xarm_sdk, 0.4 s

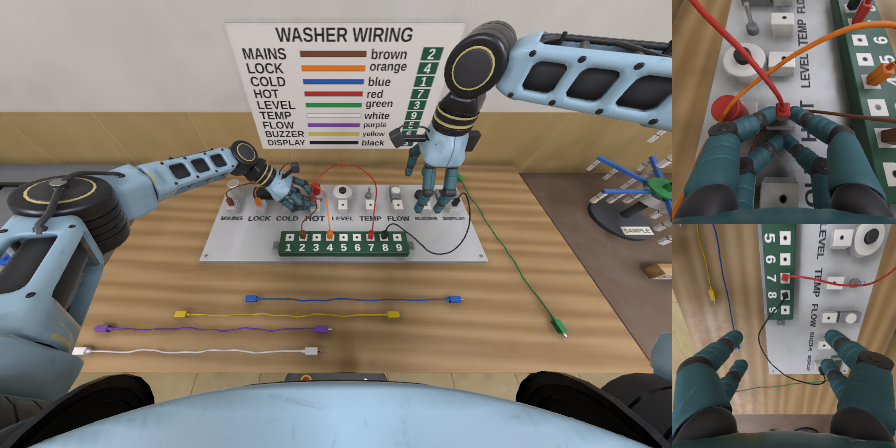R 453 -180 231, 0 1 -100, 100 0 0, 85, tips 19 -51 131, 19 51 131, -19 51 131, -19 -51 131. L 575 82 46, -1 -68 -73, -100 1 0, 7, tips 19 11 130, 19 -13 130, -19 -5 132, -19 4 132. Base. Camera 127 -1 560, 58 0 -81, -1 -100 0
right.set_servo_cartesian([453.3, -179.8, 231.3, -179.9, -0.3, 89.8])
right.set_gripper_position(646)
right.move_thumb(18.8, -50.5, 131.0)
right.move_index(18.6, 50.5, 131.0)
right.move_middle(-18.6, 51.1, 131.3)
right.move_ring(-18.6, -50.8, 131.1)
left.set_servo_cartesian([574.6, 82.0, 46.4, 179.9, -42.7, -90.4])
left.set_gripper_position(56)
left.move_thumb(19.0, 10.8, 130.2)
left.move_index(18.6, -12.7, 130.3)
left.move_middle(-18.6, -5.3, 131.6)
left.move_ring(-18.6, 4.0, 131.9)
base.move(0.0, 0.0, 0.0)

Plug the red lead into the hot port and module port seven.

right.set_servo_cartesian([453.6, -179.8, 231.1, -179.9, -0.3, 89.8])
right.set_gripper_position(647)
right.move_thumb(18.8, -51.4, 130.4)
right.move_index(18.6, 50.7, 131.4)
right.move_middle(-18.6, 50.7, 131.4)
right.move_ring(-18.6, -50.2, 131.2)
left.set_servo_cartesian([575.3, 82.4, 54.8, 179.9, -42.7, -90.4])
left.set_gripper_position(0)
left.move_thumb(18.9, -12.3, 117.2)
left.move_index(18.6, 20.9, 108.5)
left.move_middle(-18.6, 30.5, 103.7)
left.move_ring(-18.6, -31.9, 102.9)
base.move(0.0, -0.1, 0.0)
